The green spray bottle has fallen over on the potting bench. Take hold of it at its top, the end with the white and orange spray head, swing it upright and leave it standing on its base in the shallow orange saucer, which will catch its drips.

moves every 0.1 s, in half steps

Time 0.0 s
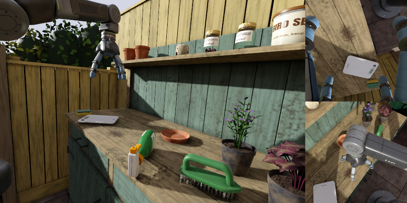C508 R450498416500600500409500541150t500414647i586500647m500586647r414500647e406466342

hold
R503502495t500506500i494500500m500494500r506500500
R508504484500502500500t500512500i489500500m500489500r511500500
R518510466503504499500t500511500i489500500m500489500r511500500
R527516444504506500500t500509499i490500499m500490499r510500499
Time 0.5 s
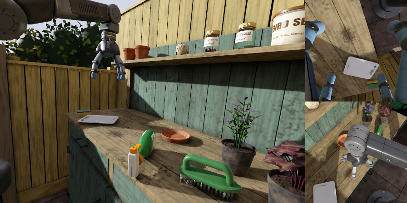C508 R452499414500600500409500542135t500425647i576500647m500576647r424500647e406466340

R540524421507508499500t500506500i489500500m500489500r511500500
R550532402507510499500t500505500i489500500m500489500r511500500
R558536388509512500500t500505500i488500500m500488500r512500500
R559540382509514500500t500507500i489500500m500489500r511500500
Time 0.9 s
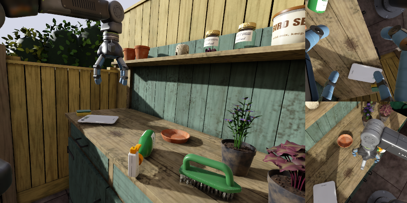C508 R459504399501600505412498547115t500432647i563500647m500563647r437500647e404467327

R560540380509516500500t500508500i496500500m500496500r504500500
R560542380509516500500t500508500i495500500m500495500r505500500
R562544379512516499500t500508500
R561546381512516499500t500499500i494500500m500494500r506500500
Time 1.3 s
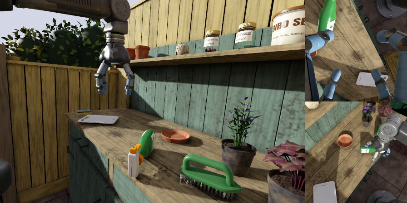C508 R470511379501599510416495555098t500442647i556500647m500556647r444500647e402470314

R561550383513518500500t500509499i480500497m500480497r520500497
R560552384513520500500t500502500i499500500m500499500r501500500
R561558385515522501500t500501500i502500500m500502500r498500500
R560562387517524502500t500499500i509500501m500509501r491500501
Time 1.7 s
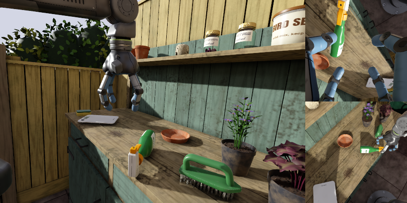C508 R480520360502598519423490563088t500445647i549500646m500549646r451500646e401476303

R559570393518526505500t500501500i505500500m500505500r495500500
R556578400521530507500
R546578423521532507500e503546456
R533572447521530507500
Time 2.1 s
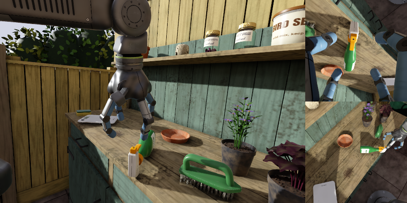C508 R490532343503595530435479573091t500446647i553500646m500553646r447500646e403485293

R519556474518524505500
R510540490512516502500
R504522497508510502500
hold
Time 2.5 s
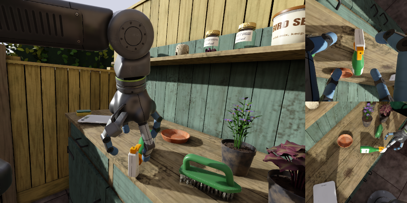C508 R492540340504593537444471578092t500446647i554500646m500554646r446500646e402489289

hold
hold
R498492504t500503500i497500500m500497500r503500500
R494488506499500497500t500509500i491500500m500491500r509500500
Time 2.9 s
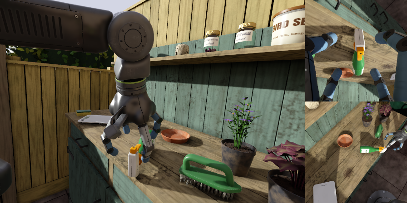C508 R492540340504592538445470578089t500448647i552500646m500552646r448500646e403490289

R491496518498498495500t500502500i497500500m500497500r503500500
R489514526498498495500t500507499i489500499m500489499r511500499
R491544534500498496500t500504500i497500500m500497500r503500500
R498570538t500505500i495500500m500495500r505500500
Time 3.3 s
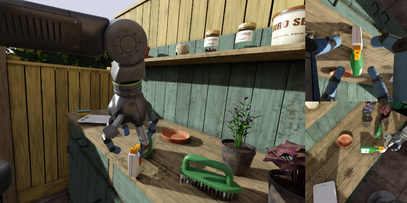C508 R491543344507592537444472578073t500455646i544500646m500544646r456500646e401489289

R503586538t500501500i498500500m500498500r502500500
R505588537t500508499i488500498m500488498r512500498
R505578530t500502500i499500500m500498500r502500500
R504562527t500506499i493500499m500493499r507500499
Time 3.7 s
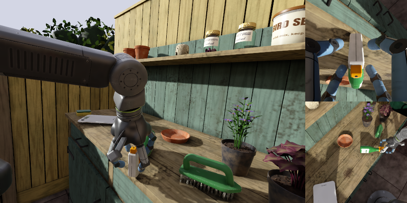C508 R491557350507592538443472578062t500460646i539500646m500538646r462500646e404493288

R503546520t500498500i504500501m500504501r496500501
R501532514t500498501
Rt500497501
R501508503
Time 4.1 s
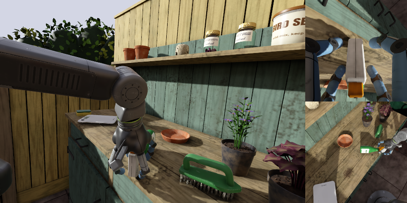C508 R492562353507592538443472578067t500458647i541500646m500541646r459500646e406495288

hold
Rt500503500i498500500m500498500r502500500
Rt500505500i496500500m500496500r504500500
Rt500505500i496500500m500496500r504500500
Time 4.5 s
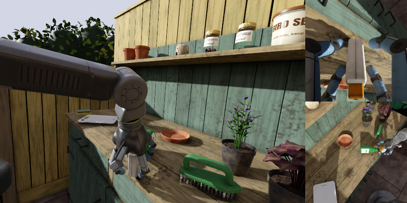C508 R492562353507592538443472578061t500462647i539500646m500539646r461500646e406495288

Rt500505500i496500500m500496500r504500500
Rt500505500i496500500m500496500r504500500
Rt500505500i496500500m500496500r504500500
Rt500505500i496500500m500496500r504500500
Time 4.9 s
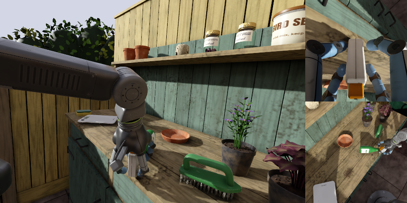C508 R492562353507592538443472578051t500468647i535500646m500534646r465500646e406495288

Rt500505500i496500500m500496500r504500500
Rt500505500i496500500m500496500r504500500
Rt500505500i496500500m500499500r499500500
Rt500505500i496500500m500501500r499500500
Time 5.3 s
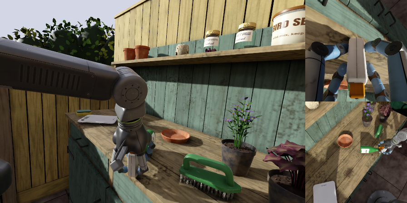C508 R492562353507592538443472578043t500473647i530500646m500533647r467500647e406495288

Rt500505500i496500500
Rt500500499i496500500
Rt500502499i499500500m499499500r501500500
Rt500507497i492499497m499489497r510500497
Rt500514494i483499492m500481493r519500493
